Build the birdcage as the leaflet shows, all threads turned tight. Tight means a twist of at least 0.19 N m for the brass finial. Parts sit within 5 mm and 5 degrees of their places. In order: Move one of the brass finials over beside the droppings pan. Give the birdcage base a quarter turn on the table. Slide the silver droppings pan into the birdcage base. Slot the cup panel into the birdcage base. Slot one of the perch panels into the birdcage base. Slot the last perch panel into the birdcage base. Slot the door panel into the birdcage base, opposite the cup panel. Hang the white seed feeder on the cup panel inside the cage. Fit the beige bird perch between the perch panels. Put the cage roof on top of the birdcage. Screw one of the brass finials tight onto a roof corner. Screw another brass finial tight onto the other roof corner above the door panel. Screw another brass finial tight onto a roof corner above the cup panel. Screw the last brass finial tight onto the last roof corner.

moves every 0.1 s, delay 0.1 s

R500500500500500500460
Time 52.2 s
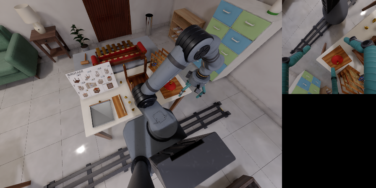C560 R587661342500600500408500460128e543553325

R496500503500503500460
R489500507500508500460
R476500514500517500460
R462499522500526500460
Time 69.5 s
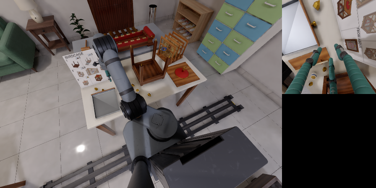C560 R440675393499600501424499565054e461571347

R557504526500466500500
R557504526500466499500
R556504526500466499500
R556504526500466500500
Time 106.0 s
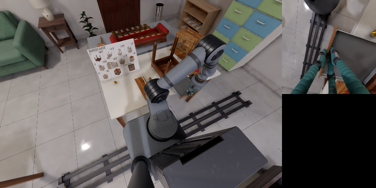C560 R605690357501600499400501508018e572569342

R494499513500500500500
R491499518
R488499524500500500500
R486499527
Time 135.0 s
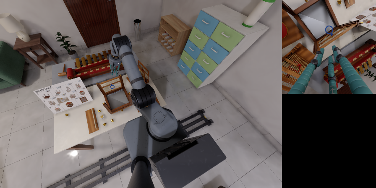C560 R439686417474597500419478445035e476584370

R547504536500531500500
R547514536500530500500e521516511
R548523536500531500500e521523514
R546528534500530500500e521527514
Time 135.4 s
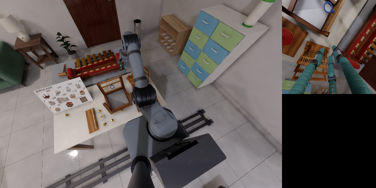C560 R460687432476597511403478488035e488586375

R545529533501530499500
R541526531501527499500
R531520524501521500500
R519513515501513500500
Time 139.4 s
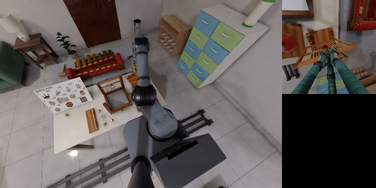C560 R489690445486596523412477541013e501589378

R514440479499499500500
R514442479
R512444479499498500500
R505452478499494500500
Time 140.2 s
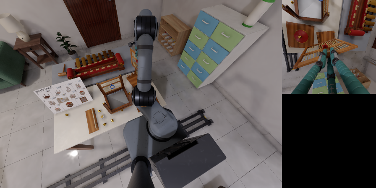C560 R493647427482596520406477525013e504557357

R466499476500469500500
R466501475500469500500
R466501474499468500500
R467500475499468500500
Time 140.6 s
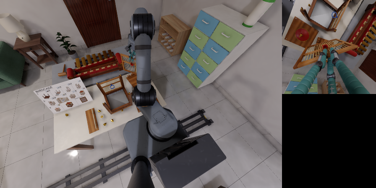C560 R480646416476596510404478482013e501555354

R467501476500469501500
R467501475500469501500
R467500475500468500500e481505500
R467500475500468500500e479506500
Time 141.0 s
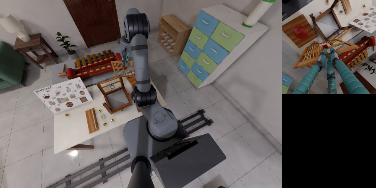C560 R465647405474596498423478440013e495555353

R467501475500469500500
R467501475499468500500
R468501476499468500500
R468501476500469500500
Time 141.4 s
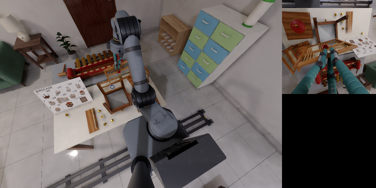C560 R451647395478597485460478411013e486557353

R468500476500469501500
R468500475500469501500
R468501476500469500500
R468501476500469500500
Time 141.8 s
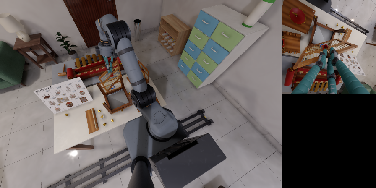C560 R437647385487596477505477403013e475562353

R467501476500468500500
R468501476500469501500
R468501476500469501500
R470500478500470501500
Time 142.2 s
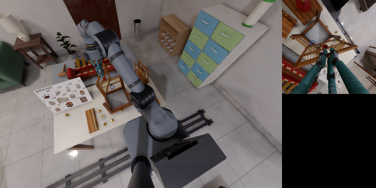C560 R423648374500597474549477416013e462569350

R472501479500472500500
R478501484500479500500
R486501490500486500500
R495500497
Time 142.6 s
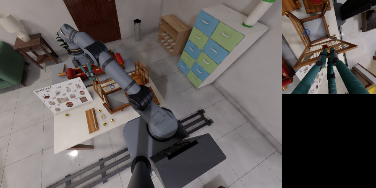C560 R411648366510597476578477442013e449579346

R499499500
R500499501500500501500
R500500500
hold
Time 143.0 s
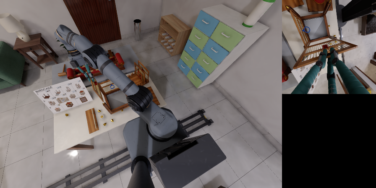C560 R409648365511597477581478446013e446582345

hold
hold
hold
R500501501
R499503501499500499500
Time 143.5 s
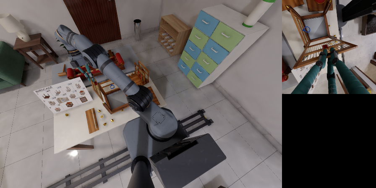C560 R409648365511597477581478446013e447581345

R499504501
R498505501
R499504502499500500500
R499504502
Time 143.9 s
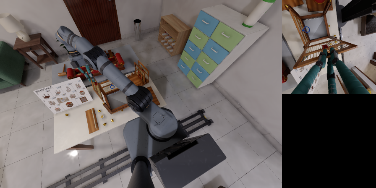C560 R409650365512596475581477447013e446585346

R499505502499500500500
R499505501
R499505501
R500505500
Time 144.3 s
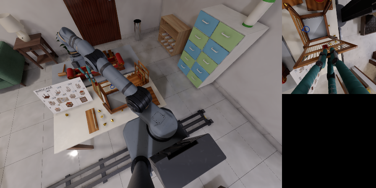C560 R409652366512596474581476447013e444589347

R500505500
R499504501
R499504502
R499504502
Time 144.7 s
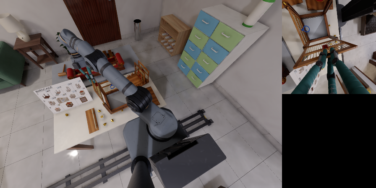C560 R408654366511596474581476447013e444590347

R500504501
R500503500
R500502500500500500500
hold
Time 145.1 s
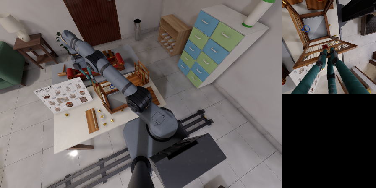C560 R408656367512596474581476447013e444591348

hold
hold
R501502500
R501507499
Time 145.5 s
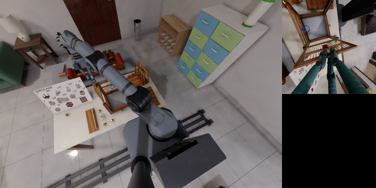C560 R408656367512596474581476447013e444592348

R501513498501500500500
R501519498502500501500
R501529497
R501537498
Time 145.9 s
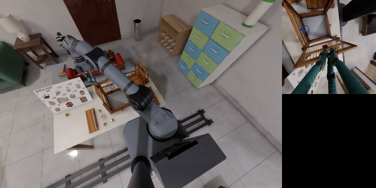C560 R409663366511596475581477447013e446587347

R501544499
R500548500
R501549500
R501549499
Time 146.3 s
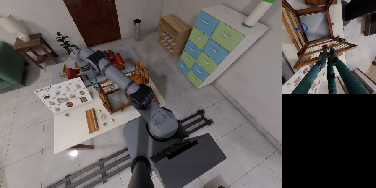C560 R409683365511596475581477447013e445593349

R501544499
R501538499
R501528499
R502517499
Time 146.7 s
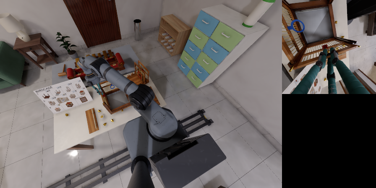C560 R409700365511596475582477447013e443604350

R502509499
R502505499500500500518
R501503500
hold
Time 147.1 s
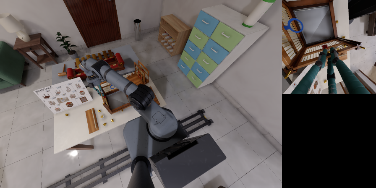C560 R409704365511596475582477447018e443608350

hold
hold
hold
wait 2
R500494500
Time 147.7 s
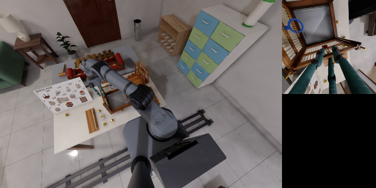C560 R409704365511596475582477447032e443609350

R501487500500500500503
R503477502500501500500
R506471506500505499500
R518475517499515499500
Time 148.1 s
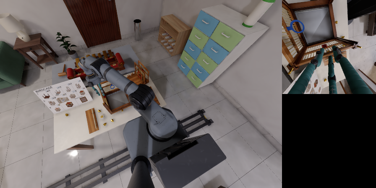C560 R409699366510596476581478446035e444603350

R531484528498526499500
R541491539497534500500
R545495543496538500500
R547497544496539500500
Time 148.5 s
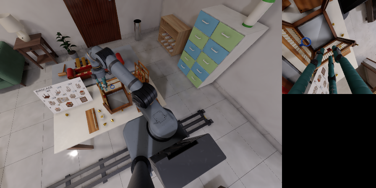C560 R421691376502596472558476422035e456593359

R545497544497539500500
R545497544497539501500
R545497545498538502500
R546497546498539502500
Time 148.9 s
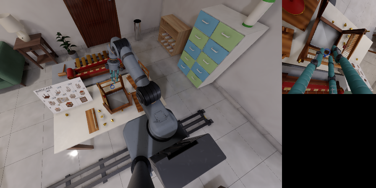C560 R441689395483594471505471404035e476589373

R546496546498539502500
R545496545498539502500
R546497546499539502500
R546498546500538503500
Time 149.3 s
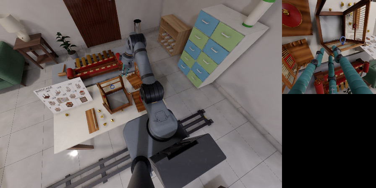C560 R461688415466593483452467419035e497587380

R546499546500539503500
R546503546500539503500
R545509545501539502500
R545516545502539502500
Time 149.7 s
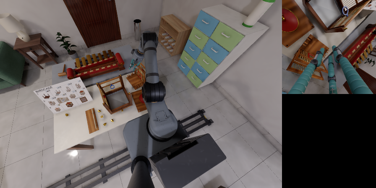C560 R481688435458591505417464459035e513588383

R543521544502539502500
R542524542502538502500
R538523538503535501500
R529518529503526500500
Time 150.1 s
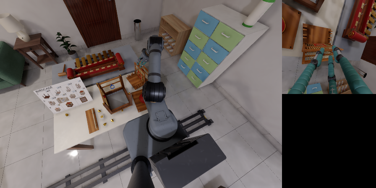C560 R501696453465589529409460511035e522595385

R517511519502516500500
R508505510502508500500
hold
hold
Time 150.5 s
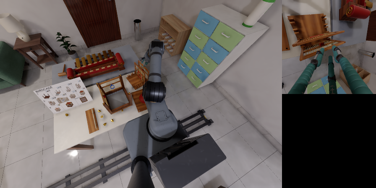C560 R511702462473588539416459535035e524602386

hold
hold
hold
R500502499
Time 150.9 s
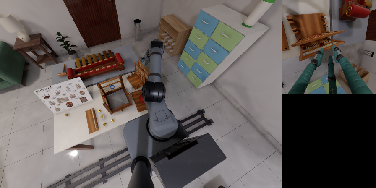C560 R510702462474588540416459534035e524601386

R501505497
R503511495499501500500
R504515494
R504518496
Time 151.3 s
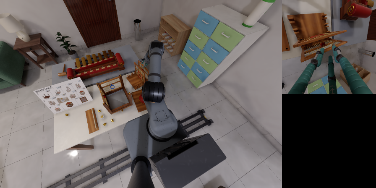C560 R511705461474588540416459535035e524602386

R501519498
R498517502
R496515505
R497511505
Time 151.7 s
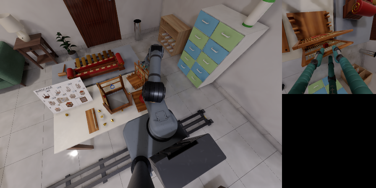C560 R511712461474588540416459535035e524609387

R498507503
R499503502
hold
hold
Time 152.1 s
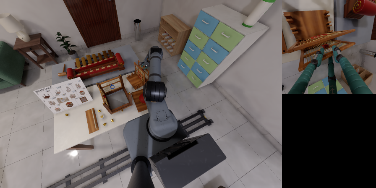C560 R510715462474588540416459535035e524613387

R500499500500500500465
hold
R500500500
hold
hold
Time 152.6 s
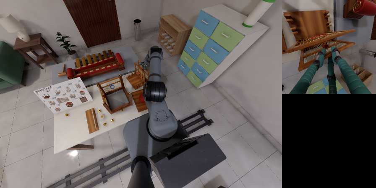C560 R510715462474588540416459535021e524613387

hold
hold
hold
hold
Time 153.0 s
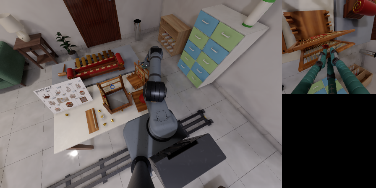C560 R510715462474588540416459535014e524613387

hold
R500495500
R500489500
R501479500
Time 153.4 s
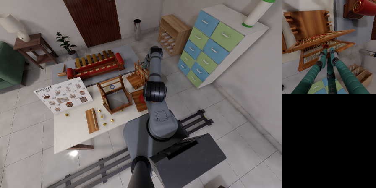C560 R510714462474588540416459535014e524612387

R500470499
R500460496
R499453493500501500500
R499447490500502500500
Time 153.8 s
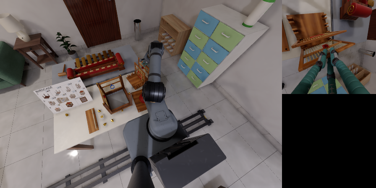C560 R510702461474588540416459535014e523601386

R499443488499502500500
R500441487499502500500
R499441487499502500500
R499441487499502500500
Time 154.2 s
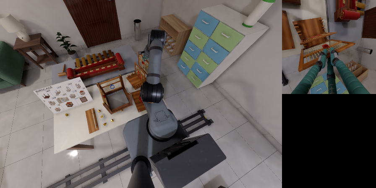C560 R510678457475588541417459538014e522580379

R499442486499502500500
R499446482500503500500
R499453476499503500500
R498466467499502500500e491472466
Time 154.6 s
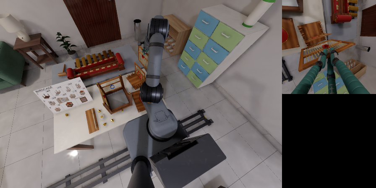C560 R510654450477588542419459541014e519563367

R498478458499502500500e489474462
R496489448499502501500
R496496442499502500500
R497500443499502500500
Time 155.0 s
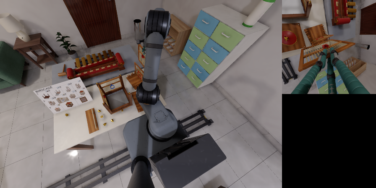C560 R509643432478588542420459544014e515550350

R498501447498502500500
R498501460
R498501476
R499501489499500500500
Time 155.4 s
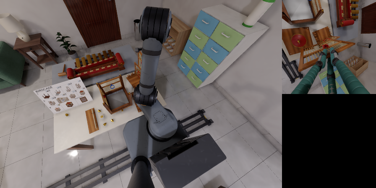C560 R507643411479588543422459547014e511543334

hold
hold
hold
B500501500
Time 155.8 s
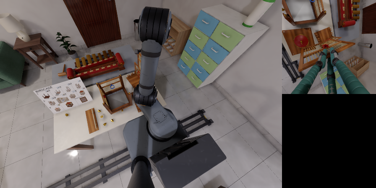C560 R507643408479588542422459547014e511542331

B500508500
R500500500 B500520500
B500535500
B500547499
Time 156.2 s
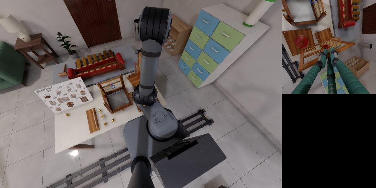C560 R506643408479588542422459547014e509543331

B500555499
B500559499
B500559500
B499556500
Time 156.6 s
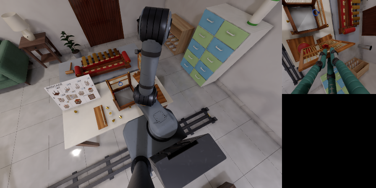C560 R507643408479588542422459547014e511542331

B499548500
B500537499
B500523499
B500509500
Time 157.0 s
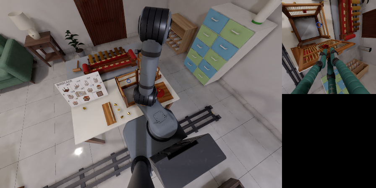C560 R507643408480588543422459547014e512542332

hold
hold
hold
hold
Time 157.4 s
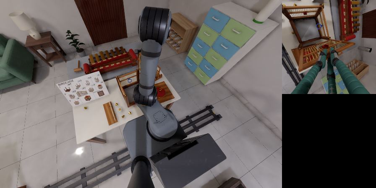C560 R507643408479588542422459547014e510543331

hold
hold
hold
R500502500
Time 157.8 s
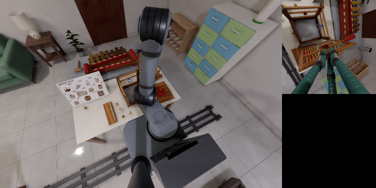C560 R507643408479588542422459547014e511542331

R499504500
R498508500
R499510499
R500509499
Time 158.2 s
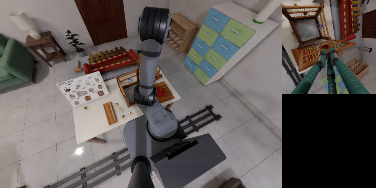C560 R507645408479588542422459547014e511543333

R499506499
hold
R500501500
hold
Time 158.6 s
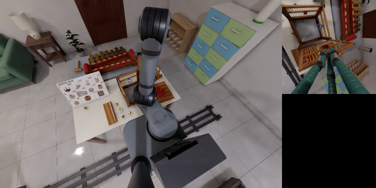C560 R506648408479588542422459547014e511544334

hold
hold
hold
R500501499
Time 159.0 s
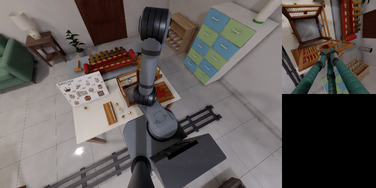C560 R506648408479588542422459547014e511544334

R500503499
R500504499501500500500
R501504498
R501505498501500500500
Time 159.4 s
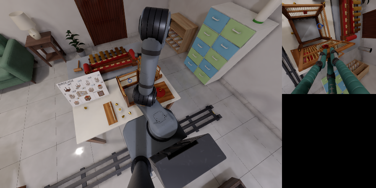C560 R506649407479588543422459547014e511544335

R501505498
R501505498501500500500
R501505499
R500505499
